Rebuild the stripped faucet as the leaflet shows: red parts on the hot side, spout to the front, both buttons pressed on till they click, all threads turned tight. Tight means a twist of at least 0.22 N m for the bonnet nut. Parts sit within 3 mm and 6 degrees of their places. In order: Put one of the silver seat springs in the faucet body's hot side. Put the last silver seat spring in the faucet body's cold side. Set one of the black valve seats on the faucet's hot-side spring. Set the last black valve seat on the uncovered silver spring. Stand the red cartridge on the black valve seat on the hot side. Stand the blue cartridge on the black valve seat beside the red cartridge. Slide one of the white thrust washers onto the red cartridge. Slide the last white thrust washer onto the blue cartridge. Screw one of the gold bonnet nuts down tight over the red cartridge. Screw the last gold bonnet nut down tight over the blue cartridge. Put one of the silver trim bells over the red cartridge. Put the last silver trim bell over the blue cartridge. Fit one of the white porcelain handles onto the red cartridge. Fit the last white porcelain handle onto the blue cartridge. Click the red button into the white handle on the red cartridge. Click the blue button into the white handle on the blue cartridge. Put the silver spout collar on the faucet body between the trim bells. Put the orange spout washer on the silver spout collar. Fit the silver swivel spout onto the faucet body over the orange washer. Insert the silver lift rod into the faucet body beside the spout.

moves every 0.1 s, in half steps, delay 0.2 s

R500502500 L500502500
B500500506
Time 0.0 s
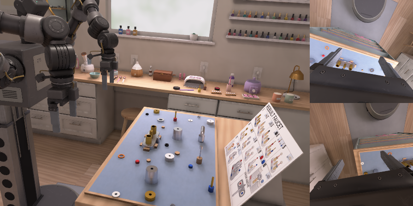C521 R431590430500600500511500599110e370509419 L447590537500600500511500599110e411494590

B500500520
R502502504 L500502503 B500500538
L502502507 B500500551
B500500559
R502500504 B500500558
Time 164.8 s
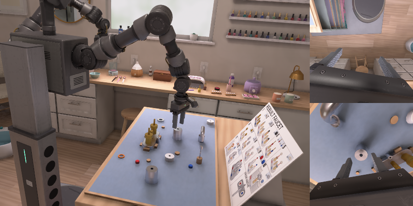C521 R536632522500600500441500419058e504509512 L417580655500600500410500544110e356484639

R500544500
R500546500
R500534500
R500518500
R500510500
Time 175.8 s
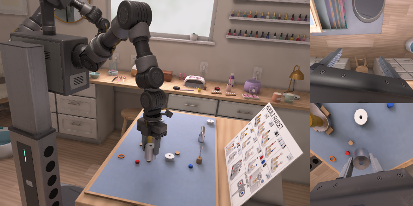C521 R502626460500600499579499439047e480500487 L417580655500600500410500544110e356484639

R488458598
R490460597
R489466591
R493486567
R496504540
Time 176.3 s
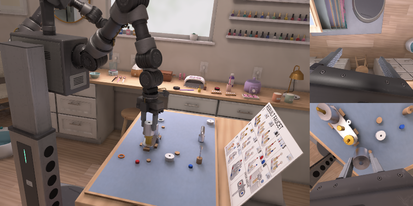C521 R499615487500600499579499439047e476487502 L417580655500600500410500544110e356484639

R499510516
R500506503
hold
hold
R502514507
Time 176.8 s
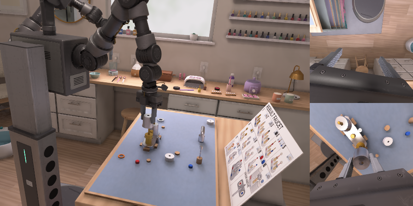C521 R498614494500600500579500439047e477486504 L418580655500600500410500544110e356484639

R506528508
R510536510
R510538510
R505534507
R499528504
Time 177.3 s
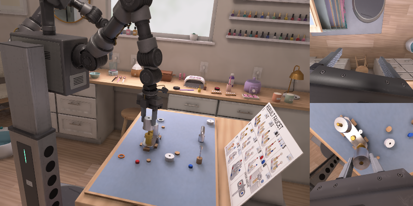C521 R500620496500600500579500439047e483491502 L417580655500600500410500544110e356484639

R499520501
R500514500
R500514500
R500518500
R500528500
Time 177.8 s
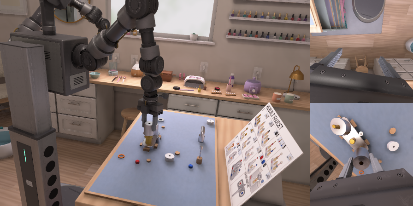C521 R500626497500600500579500439047e487496500 L417580655500600500410500544110e356484639

R500536500
R500542500
R500542500
R497532500
R499520501
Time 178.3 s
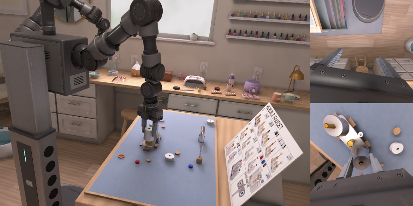C521 R500634497500600500579500439047e493504497 L417580655500600500410500544110e356484639

R499510501
hold
hold
hold
R500502500500500500511
